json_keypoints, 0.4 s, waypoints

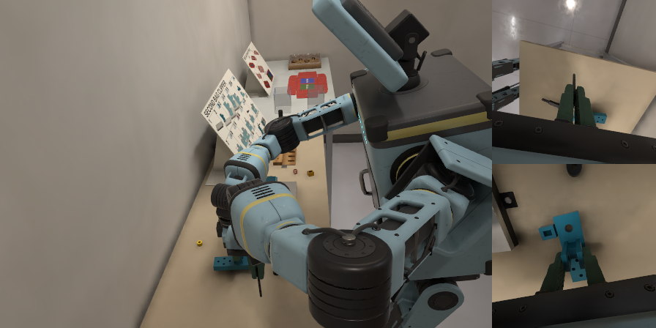R 472 61 66, 0 0 -100, -10 99 0, 27. L 367 270 220, 0 0 -100, 100 -1 0, 5. Base. Camera 243 826 851, 18 -84 -52, -98 -15 -11
{"right": {"points": [471.5, 60.8, 185.9, 474.4, 37.3, 65.9, 469.4, 84.2, 65.9]}, "left": {"points": [367.9, 270.8, 340.1, 379.7, 270.4, 220.0, 355.1, 270.5, 220.1]}, "base": [0.0, 0.0, 0.000]}

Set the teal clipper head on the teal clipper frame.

{"right": {"points": [453.3, 14.1, 291.0, 458.4, 4.5, 171.1, 448.9, 22.6, 171.0]}, "left": {"points": [367.5, 270.8, 340.2, 377.2, 270.4, 220.2, 356.9, 270.5, 220.3]}}
